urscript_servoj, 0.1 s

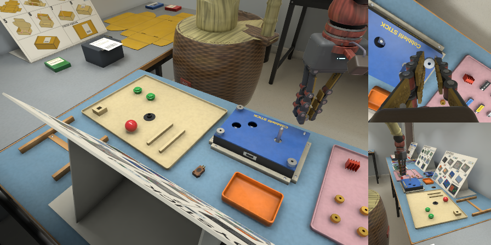R joints -64 12 33 94 -1 42 -162, 265 487 107, 0 -1 -100, -72 69 -1, 17. Torso joints 247. Camera 764 599 457, -51 -55 -66, -72 69 -1
servoj([-1.1230, 0.2016, 0.5760, 1.6341, -0.0104, 0.7362, -2.8216])
rq_move(222)
set_torso([0.247])

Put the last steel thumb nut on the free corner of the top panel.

servoj([-1.1372, 0.2412, 0.5952, 1.6133, 0.0076, 0.6835, -2.9011])
rq_move(235)
